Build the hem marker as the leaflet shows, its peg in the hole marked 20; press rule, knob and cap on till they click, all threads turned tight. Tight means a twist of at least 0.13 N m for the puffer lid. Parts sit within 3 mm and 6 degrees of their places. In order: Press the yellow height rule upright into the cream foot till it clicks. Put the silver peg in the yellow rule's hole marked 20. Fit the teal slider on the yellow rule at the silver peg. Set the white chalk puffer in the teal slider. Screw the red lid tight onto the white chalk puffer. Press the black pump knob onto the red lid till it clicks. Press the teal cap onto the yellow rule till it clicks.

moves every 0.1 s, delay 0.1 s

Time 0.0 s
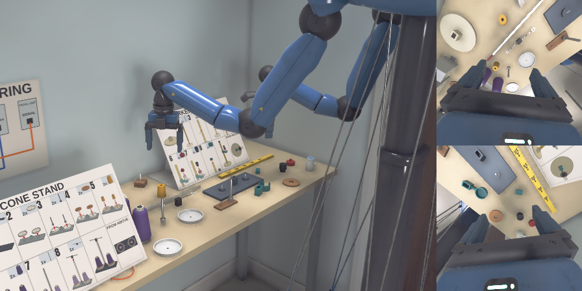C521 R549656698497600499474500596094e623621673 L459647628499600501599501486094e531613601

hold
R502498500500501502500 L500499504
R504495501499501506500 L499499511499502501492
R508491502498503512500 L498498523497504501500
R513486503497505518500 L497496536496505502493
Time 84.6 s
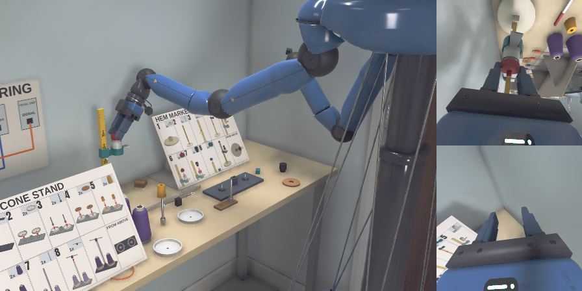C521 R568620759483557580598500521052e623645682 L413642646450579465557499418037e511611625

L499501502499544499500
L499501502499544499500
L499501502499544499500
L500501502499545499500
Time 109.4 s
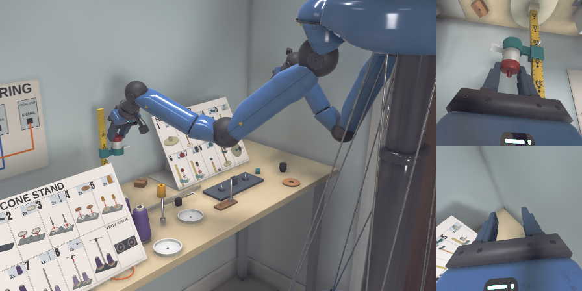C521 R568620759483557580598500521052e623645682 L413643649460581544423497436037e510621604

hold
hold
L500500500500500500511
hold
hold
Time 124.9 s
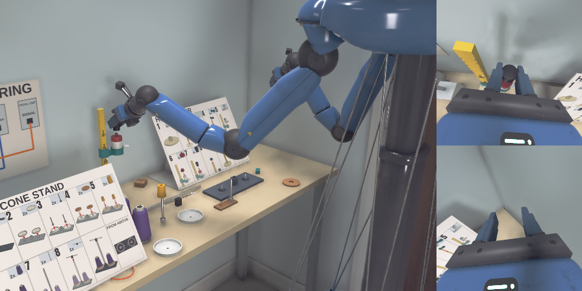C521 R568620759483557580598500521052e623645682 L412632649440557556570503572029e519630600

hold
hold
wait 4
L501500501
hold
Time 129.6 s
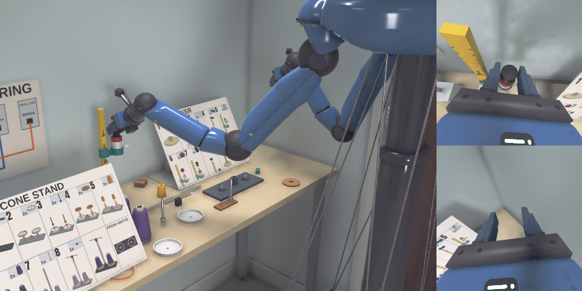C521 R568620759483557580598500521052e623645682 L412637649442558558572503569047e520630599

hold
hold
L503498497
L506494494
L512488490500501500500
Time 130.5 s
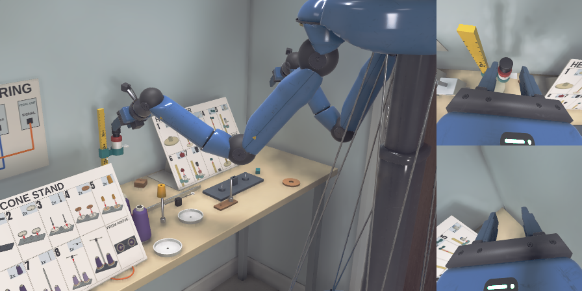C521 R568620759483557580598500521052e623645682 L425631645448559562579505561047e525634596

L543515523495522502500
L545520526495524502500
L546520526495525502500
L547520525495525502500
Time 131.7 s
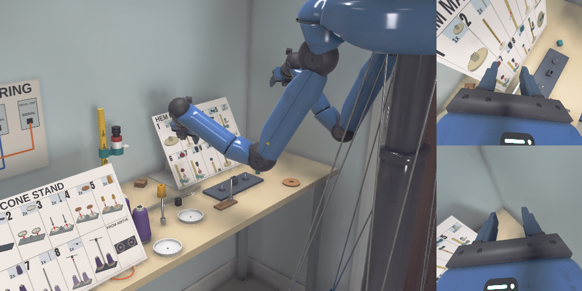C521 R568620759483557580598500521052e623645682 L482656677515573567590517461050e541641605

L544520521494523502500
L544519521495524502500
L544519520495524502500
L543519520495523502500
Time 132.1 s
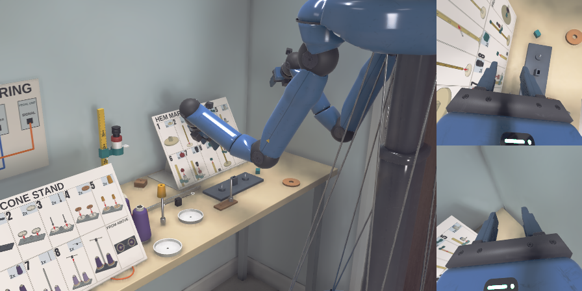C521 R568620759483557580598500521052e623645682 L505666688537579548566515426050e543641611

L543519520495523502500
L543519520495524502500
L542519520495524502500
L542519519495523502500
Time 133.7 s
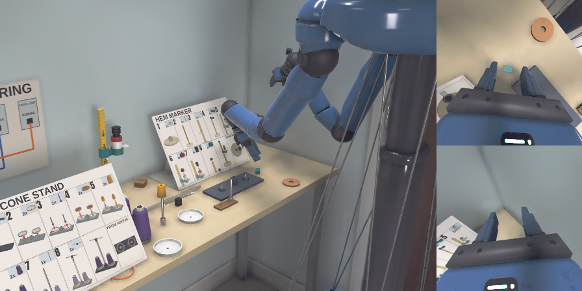C521 R568620759483557580598500521052e623645682 L545686708550587496492500400050e550630638

L503520499
L504526499
L505525500
L504520500
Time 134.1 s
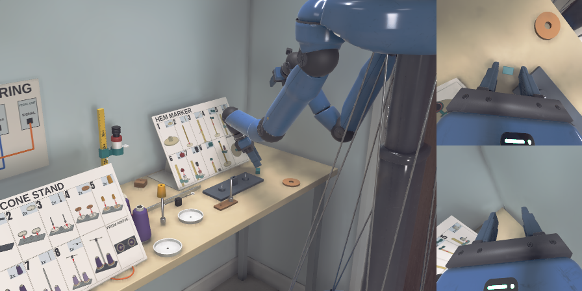C521 R568620759483557580598500521052e623645682 L547697707550586496492500400044e550629639

L502513500
L501506500
L501502500
hold
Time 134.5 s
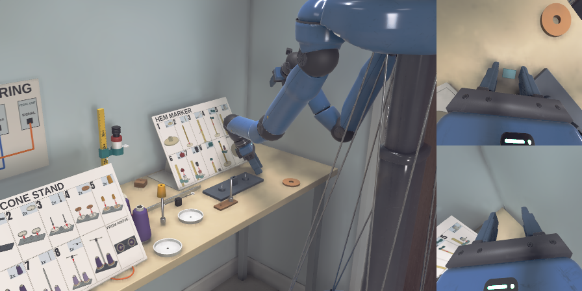C521 R568620759483557580598500521052e623645682 L548700707550587496492500400044e550629640

hold
L500499500500500500460
L500500500500500500460
L500500500500500500460
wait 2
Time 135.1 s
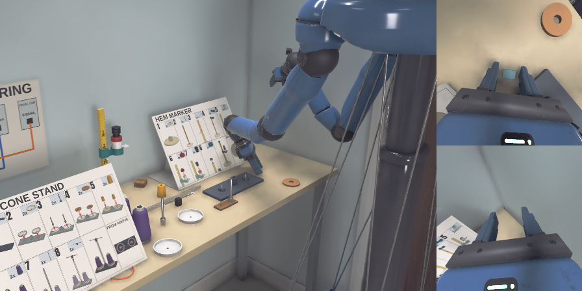C521 R568620759483557580598500521052e623645682 L548701707550587496492500400040e550629640

L500499500500500500467
hold
hold
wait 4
L500496500
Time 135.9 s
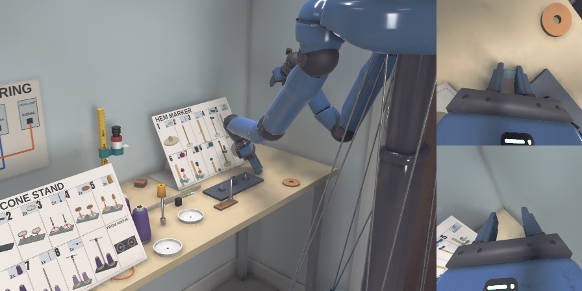C521 R568620759483557580598500521052e623645682 L548700707550587496492500400026e550629640

L499492499
L496485498500497500500
L491478496500493500500
L482475492500487500500
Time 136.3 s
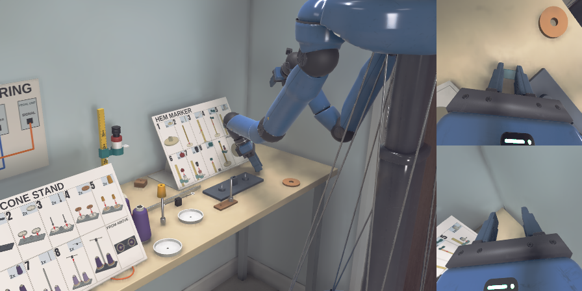C521 R568620759483557580598500521052e623645682 L546694707550587499497500400026e551631636

L474475489500482500500
L469475487500478499500
L467476486500476499500
L466477486500475500500
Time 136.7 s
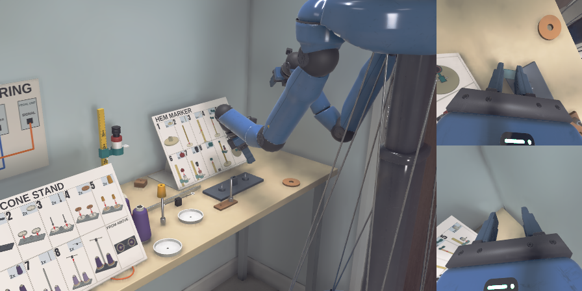C521 R568620759483557580598500521052e623645682 L535684702548587513524500403026e549637626

L466477486500475500500
L465476486500476500500
L465477486500476500500
L465477486499475500500
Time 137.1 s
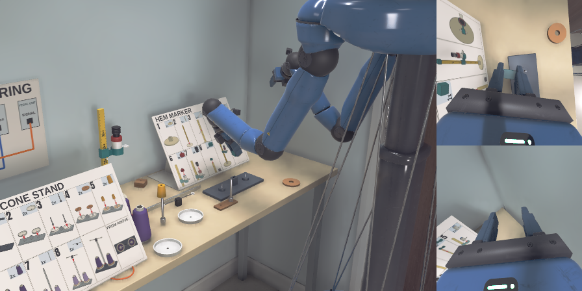C521 R568620759483557580598500521052e623645682 L517672695539587532563501422026e546639618

L465477486499476500500
L464477486500476500500
L464477486500475500500
L464477485500475500500
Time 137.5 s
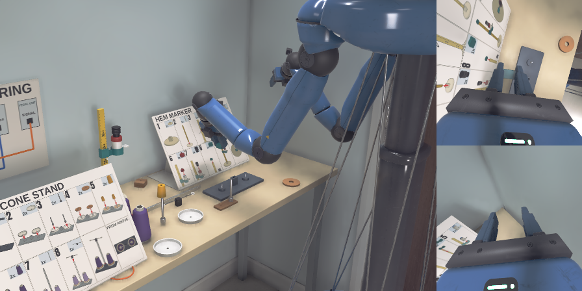C521 R568620759483557580598500521052e623645682 L503663689526587542585500447026e543640613

L464476485500476500500
L464476485500476500500
L464477484500476500500
L464477484500476500500
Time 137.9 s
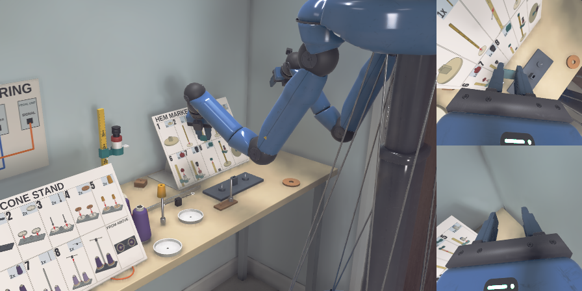C521 R568620759483557580598500521052e623645682 L487653682509587549598500483026e539639611

L464477484500476501500
L464476483500475501500
L464476483499475500500
L464476483499476500500
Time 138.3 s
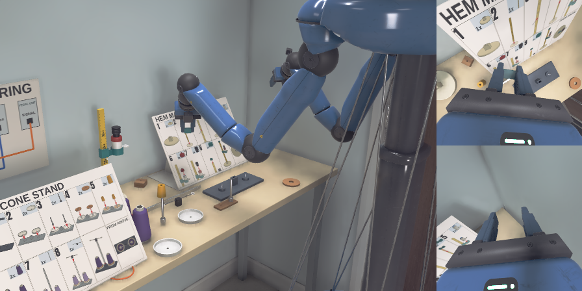C521 R568620759483557580598500521052e623645682 L471642674490587549598500521026e533636611

L464477482500476500500
L463477482500475500500
L463476481500476501500
L462474480500480501500
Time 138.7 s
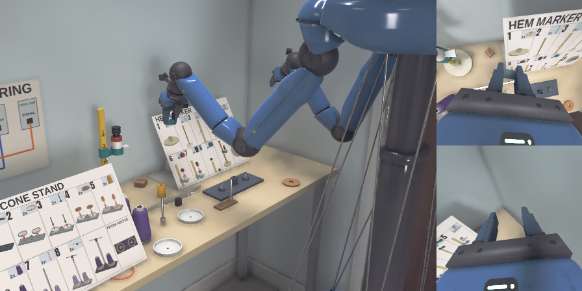C521 R568620759483557580598500521052e623645682 L453630665471587540581500559026e525630612

L461473480499484500500
L460472480499490500500
L460471479500495501500
L460471479
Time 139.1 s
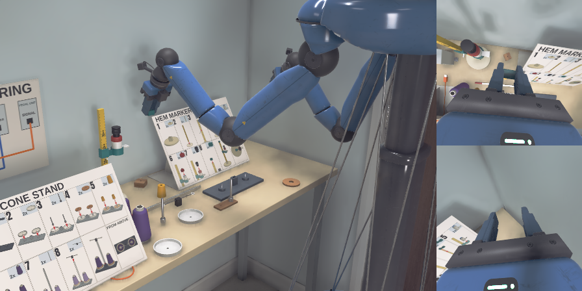C521 R568620759483557580598500521052e623645682 L435618655464587534570500572026e512619612

L460473480
L459477479
L458482479
L458490479
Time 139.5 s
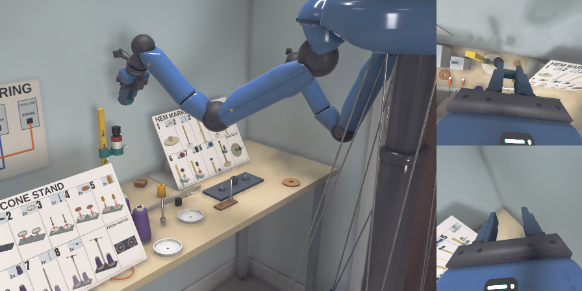C521 R568620759483557580598500521052e623645682 L416608646464587534570500572026e499605608

L461498480
L471504485
L482507491
L492507496
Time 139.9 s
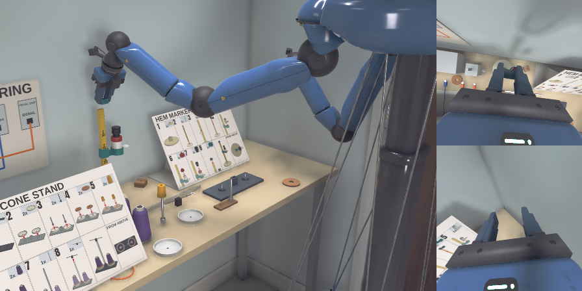C521 R567620759483557580598500521052e623645682 L404609639464587535570500572026e493596604

L499505500
hold
hold
L500500500
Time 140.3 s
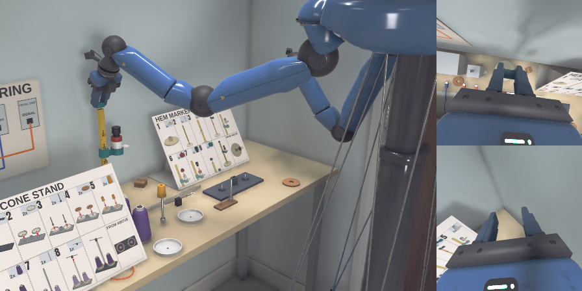C521 R568620759483557580598500521052e623645682 L403610639464587534570500572026e493597604

hold
hold
hold
L501500500
L501501500
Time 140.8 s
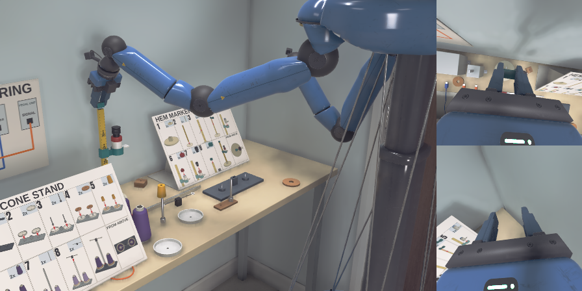C521 R568620759483557580598500521052e623645682 L403611639464587534570500572026e493597604

L501503500
L501504500
L501504500
L501504500
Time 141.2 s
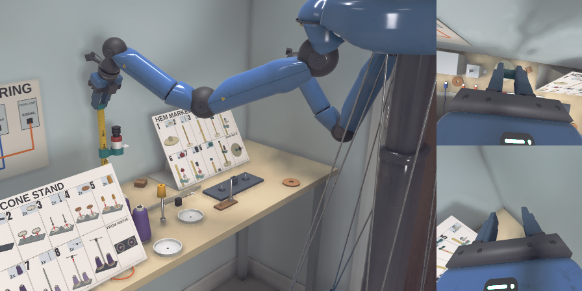C521 R568620759483557580598500521052e623645682 L403612639464587534570500572026e494598604

L501503500
L500502500500500499500
hold
hold
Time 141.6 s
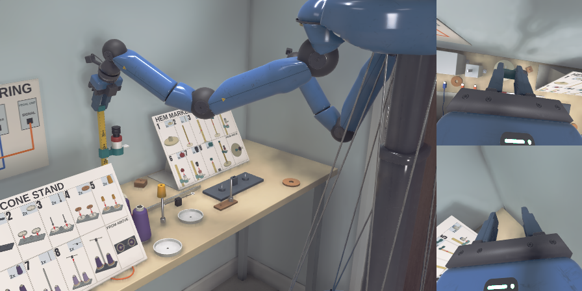C521 R568620759483557580598500521052e623645682 L403614639465587535570500572026e494598604

hold
L500502500
L500506500
L500509500
L500510500
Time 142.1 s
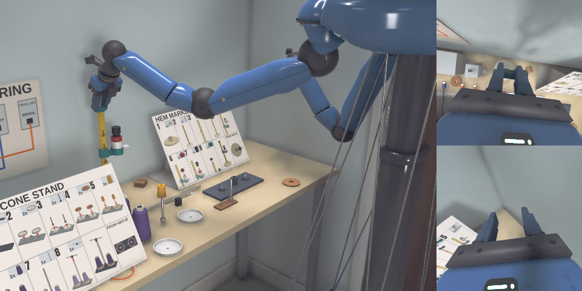C521 R568620759483557580598500521052e623645682 L403615639464587535570500572026e494599604

L500512500
L499514500
hold
hold
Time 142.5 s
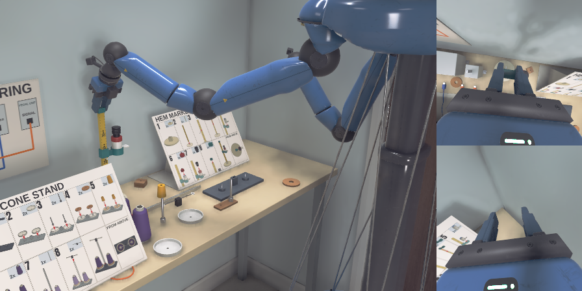C521 R568619759483557580598501521052e623645682 L403615639463586535570501572026e495599603

L499510501
L500505500
L500501500
L500497500
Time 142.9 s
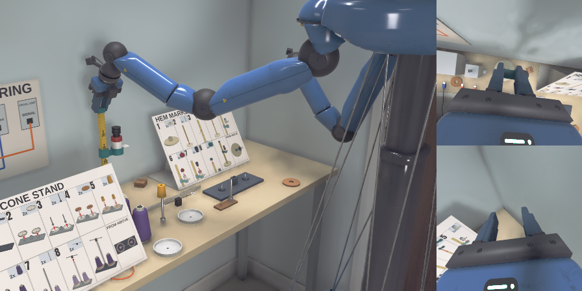C521 R567620759483557580598500521052e623645682 L403615639464587534569500572026e494599604

L501496500
hold
hold
L501496500500500500519
hold
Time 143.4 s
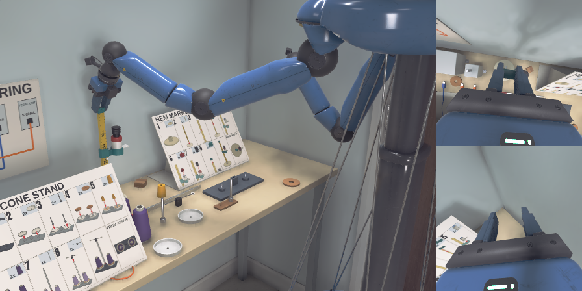C521 R567620759483557580598500521052e623645682 L403615639464587534569500572026e494599604

hold
hold
hold
L500501499
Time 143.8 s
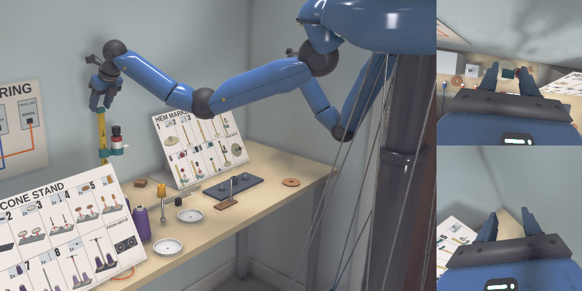C521 R568620759483557580598500521052e623645682 L403614639464587534569500572045e494598604

L501499499
L502496498
L505488495
L508479491
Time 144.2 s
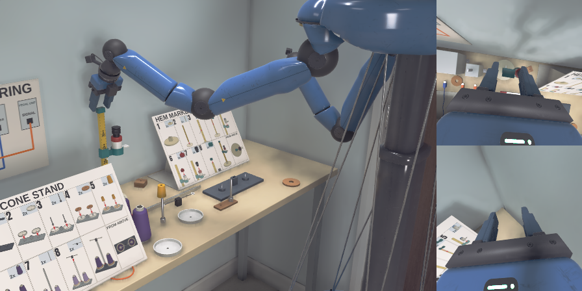C521 R567620759483557580598500521052e623645682 L404612638464587534569500572045e494598603

L509472486500500500511
L509468479
L507468473500500500528
L504472470
